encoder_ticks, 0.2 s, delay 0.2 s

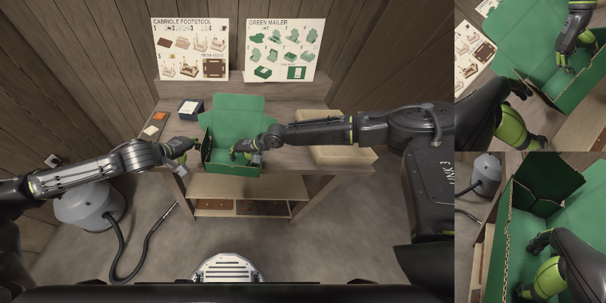R joints 96 31 -123 94 87 -23 7, 506 -60 877, 1 0 -100, 53 85 1, 55, tips 15 12 124, 23 82 125, 6 82 125, -10 40 66, -21 39 60. L joints 62 57 -74 130 33 -59 54, 456 133 964, 23 -9 -97, -87 43 -25, 74, tips 15 -3 125, 23 -92 125, 6 -92 125, -10 -40 65, -21 -39 59. Torso joints 442. Base. Head 0 49. Camera 99 1 1408, 66 0 -75, 0 -100 0
3136,2405,653,3123,3040,1789,2132,55,15,12,124,23,82,125,6,82,125,-10,40,66,-21,39,60,2751,2700,1207,3525,2428,1376,2661,74,15,-3,125,23,-92,125,6,-92,125,-10,-40,65,-21,-39,59,442,0,0,2048,2047,2603

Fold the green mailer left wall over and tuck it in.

3122,2406,647,3119,3030,1802,2133,40,18,16,124,23,82,125,6,82,126,-10,40,66,-21,39,59,2831,2698,1178,3416,2706,1505,2356,57,16,-18,124,23,-83,126,6,-83,125,-10,-40,64,-21,-39,58,442,0,0,2048,2048,2601
